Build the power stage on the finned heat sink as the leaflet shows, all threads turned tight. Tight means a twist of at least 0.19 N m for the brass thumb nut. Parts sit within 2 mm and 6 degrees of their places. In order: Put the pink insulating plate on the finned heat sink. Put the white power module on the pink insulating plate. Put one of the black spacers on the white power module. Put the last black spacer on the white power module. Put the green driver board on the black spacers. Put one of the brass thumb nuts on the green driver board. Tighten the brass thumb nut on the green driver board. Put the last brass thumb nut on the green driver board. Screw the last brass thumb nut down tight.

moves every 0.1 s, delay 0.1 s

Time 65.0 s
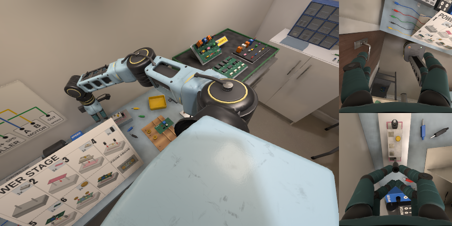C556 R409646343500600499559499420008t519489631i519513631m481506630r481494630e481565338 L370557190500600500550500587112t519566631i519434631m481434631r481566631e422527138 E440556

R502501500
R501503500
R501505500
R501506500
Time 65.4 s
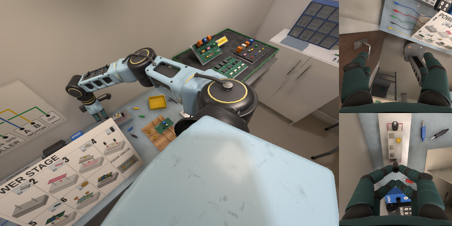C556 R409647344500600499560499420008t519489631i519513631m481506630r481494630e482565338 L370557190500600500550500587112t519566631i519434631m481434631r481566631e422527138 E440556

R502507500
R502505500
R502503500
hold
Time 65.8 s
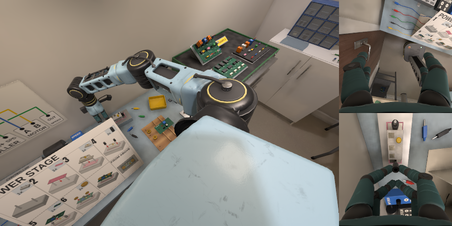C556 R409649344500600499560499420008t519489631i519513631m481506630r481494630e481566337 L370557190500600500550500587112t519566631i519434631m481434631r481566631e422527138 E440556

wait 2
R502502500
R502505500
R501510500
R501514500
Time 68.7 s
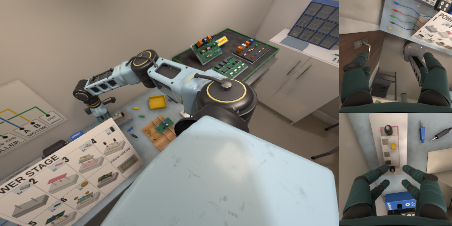C556 R414652344500600499552499415028t519478631i519522631m481522631r481478631e484567339 L370557190500600500550500587112t519566631i519434631m481434631r481566631e422527138 E440556

R566498502498532498500
R572500502498535497500
R573500502499536497500
R573500501499537497500e558490517
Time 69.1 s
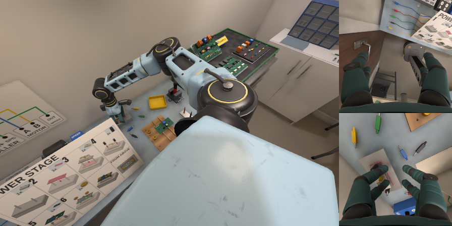C556 R434651345501600498520498402028t519478631i519522631m481522631r481478631e500563350 L370557190500600500550500587112t519566631i519434631m481434631r481566631e422527138 E440556

R573500501499537497500
R572500501499537496500
R573500502499536496500
R573500502499536496500
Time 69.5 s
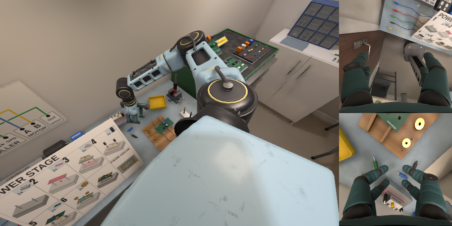C556 R457652345503600496480497402028t519478631i519522631m481522631r481478631e520561355 L370558190500600500550500587112t519566631i519434631m481434631r481566631e421527138 E440556

R573500502499536496500
R571501501500536496500
R565505501500533496500
R555510501500528497500
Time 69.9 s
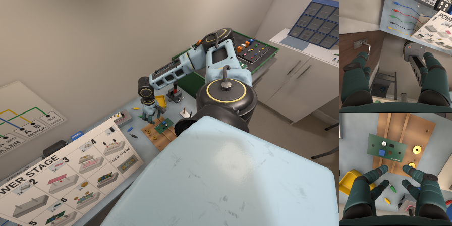C556 R479652346504600495443498418028t519478631i519522631m481522631r481478631e540558354 L370558190500600500550500587112t519566631i519434631m481434631r481566631e421527138 E440556

R540516501500520497500
R525518501500512498500
R512516500
R506511500
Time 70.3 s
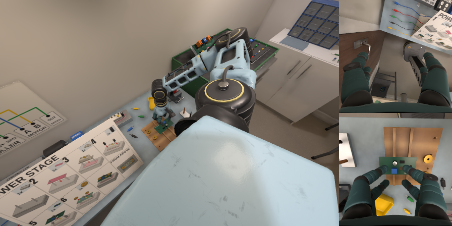C556 R491657347506600494427500432028t519478631i519522631m481522631r481478631e550556351 L370558190500600500550500587112t519566631i519434631m481434631r481566631e421527138 E440556

R502506499
hold
hold
hold
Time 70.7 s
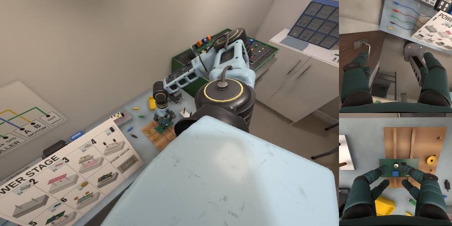C556 R492659346506600493426500432028t519478631i519522631m481522631r481478631e549557351 L370558190500600500550500587112t519566631i519434631m481434631r481566631e421527138 E440556

R501500500
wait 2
R501502499
R501505499500501500500
R501512499
R501516499
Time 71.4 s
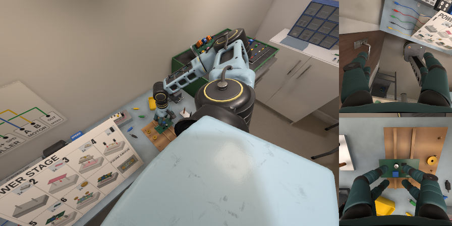C556 R492660346506600493426500433028t519478631i519522631m481522631r481478631e549557351 L370558190500600500550500587112t519566631i519434631m481434631r481566631e421527138 E440556

R500517499
R500515499
R501511499
R501507499
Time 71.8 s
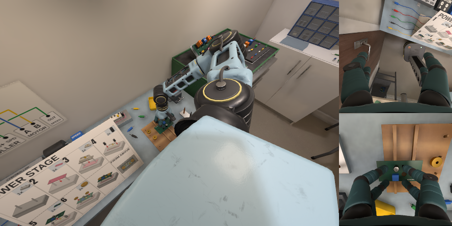C556 R492665346506600493426500433028t519478631i519522631m481522631r481478631e546559352 L370558190500600500550500587112t519566631i519434631m481434631r481566631e421527138 E440556

R501504500
hold
hold
Rt500505500i500495500m500495500r500506500
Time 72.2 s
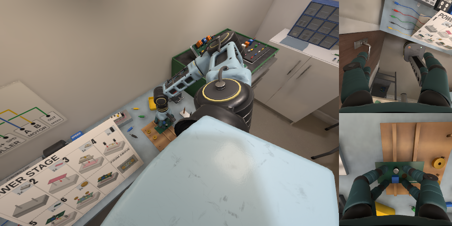C556 R492666346506600493426500433028t519478631i519522631m481522631r481478631e545560352 L370558190500600500550500587112t519566631i519434631m481434631r481566631e421527138 E440556

hold
Rt500505500i500495500m500495500
Rt500505500i500495500m500494500r500506500
Rt500505500i500495500m500495500r500506500
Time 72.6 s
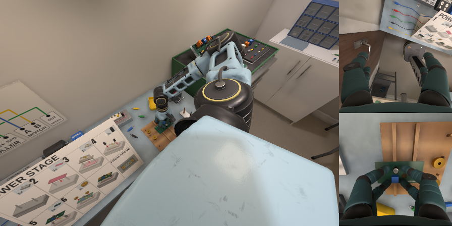C556 R492666347506600493426500433020t519482631i519519631m481518631r481482631e545560352 L370558190500600500550500587112t519566631i519434631m481434631r481566631e421527138 E440556

Rt500505500i500495500m500495500r500506500
Rt500505500i500495500m500495500r500501500
Rt500505500i500495500m500499500
Rt500503500i500499500
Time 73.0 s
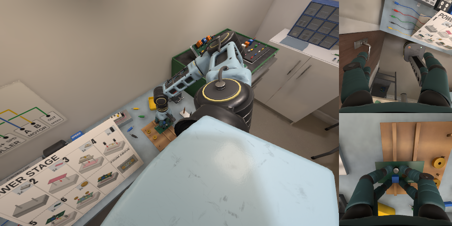C556 R492666347506600494426500433011t519488631i519515631m481515632r481485632e545560352 L370558190500600500550500587112t519566631i519434631m481434631r481566631e421527138 E440556

Rt500504498i500494497m500493497r500509497
Rt500508496i500488495m500486495r500515494
Rt500510495i500483492m500482492r500520492
Rr500518492
hold
Rr500517493
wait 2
R501498499
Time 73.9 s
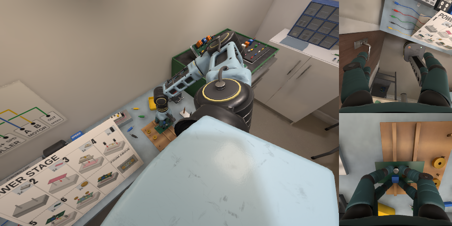C556 R492666347506600494426500433007t519490631i519513631m481513631r481486631e545560352 L370558190500600500550500587112t519566631i519434631m481434631r481566631e421527138 E440556

R501493499
R500482500500502500500
R497472500500505500500
R492465501501513500500
R486462502502522499500
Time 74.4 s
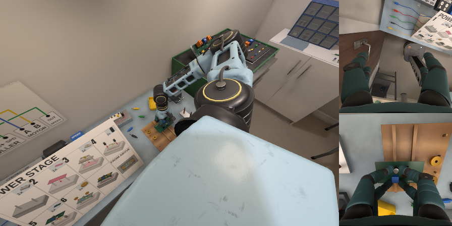C556 R492662346506600494424500435007t519490631i519513631m481513631r481486631e548558351 L370558190500600500550500587112t519566631i519434631m481434631r481566631e421527138 E440556

R478461504503532499500
R474463506504539499500
R471471508504543499500
R470480509504545500500
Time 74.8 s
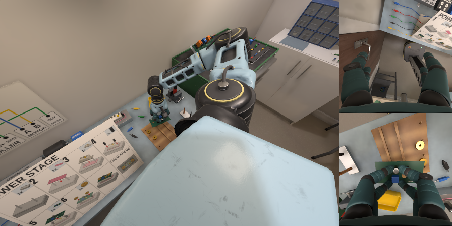C556 R485650348505600495408502460007t519490631i519513631m481513631r481486631e549556351 L370558190500600500550500587112t519566631i519434631m481434631r481566631e421527138 E440556

R470489509504545500500e477501508
R470495509503546500500
R469498508503546501500
R469499507503546501500
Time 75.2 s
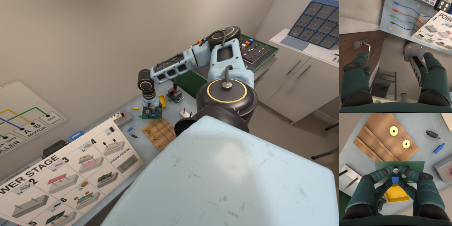C556 R476645351503600497400504509007t519490631i519513631m481513631r481486631e543556353 L370557190500600500550500587112t519566631i519434631m481434631r481566631e421527138 E440556

R469499505503546501500
R470499503503546501500
R470500501503546502500
R470500500503546502500e474504502
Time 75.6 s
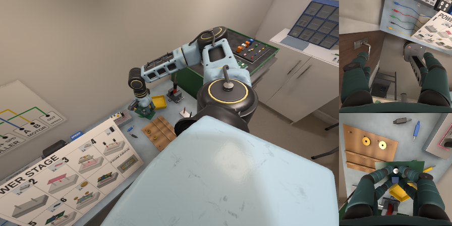C556 R466645353502600499418502557007t519490631i519513631m481513631r481486631e534557355 L370557190500600500550500587112t519566631i519434631m481434631r481566631e421527138 E440556

R470499499503545502500e472501502
R470499499502545503500
R469499497502546503500
R469499496502546503500
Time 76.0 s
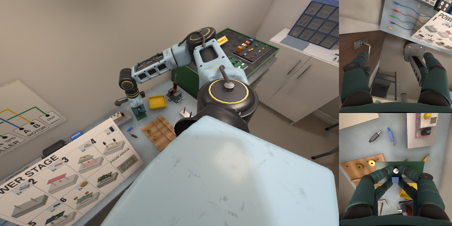C556 R456644353500600501456499590007t519490631i519513631m481513631r481486631e526558355 L370557190500600500550500587112t519566631i519434631m481434631r481566631e421526138 E440556

R470499493502546503500
R470499492501546504500
R470499491501546504500
R470499490501546504500
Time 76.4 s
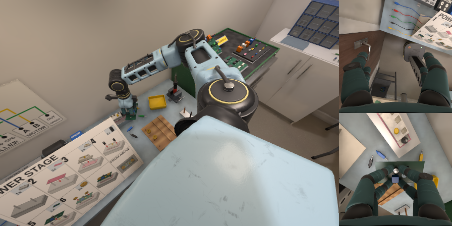C556 R446644351498600503505497600007t519490631i519513631m481513631r481486631e517559355 L370556190500600500550500587112t519566631i519434631m481434631r481566631e422526138 E440556

R470500490501546504500e471505493
R470500491501545504500e471505492
R472500493500541505500e473505492
R476502495500536504500e479504493
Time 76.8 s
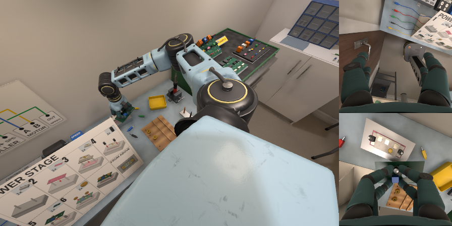C556 R436644348497600506554497584007t519490631i519513631m481513631r481486631e509562353 L370557190500600500550500587112t519566631i519434631m481434631r481566631e422527138 E440556

R483504497500526504500
R490506498500517502500
R496506499
R499504499500504501500
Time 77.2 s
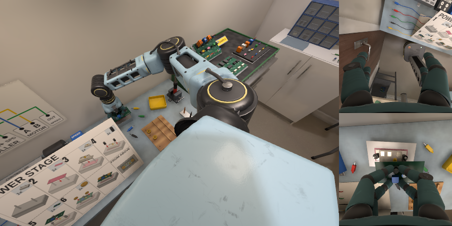C556 R429645347495600507578500562007t519490631i519513631m481513631r481486631e503563351 L370557190500600500550500587112t519566631i519434631m481434631r481566631e422527138 E440556

hold
hold
R501500500
hold
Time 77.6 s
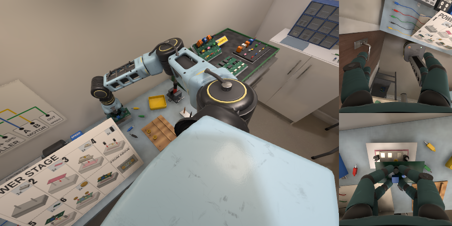C556 R428647347495600507580500559007t519490631i519513631m481513631r481486631e502564351 L370557190500600500550500587112t519566631i519434631m481434631r481566631e422527138 E440556

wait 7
R498499501
R494499503
R486499505499501500500
R480500507
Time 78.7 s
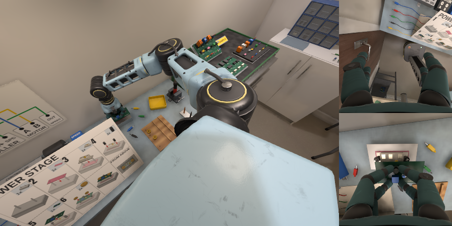C556 R427647348495600507580500560007t519490631i519513631m481513631r481486631e502564350 L370557190500600500550500587112t519566631i519434631m481434631r481566631e422526138 E440556

R479499508499501500500
R483499506
R490499504499500500500
R496500502
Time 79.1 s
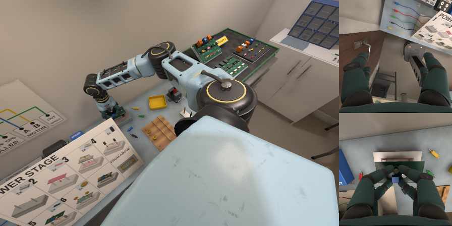C556 R421647350495600505581501559007t519490631i519513631m481513631r481486631e496565348 L370557190500600500550500587112t519566631i519434631m481434631r481566631e422526138 E440556

R500501501
R501503500
R501505500
R501506500
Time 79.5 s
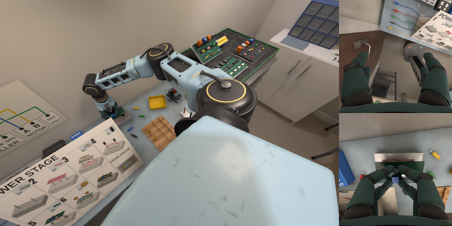C556 R420647350495600505581501559007t519490631i519513631m481513631r481486631e495566347 L370557190500600500550500587112t519566631i519434631m481434631r481566631e422527138 E440556

R501507500
R501507500
hold
R502503500
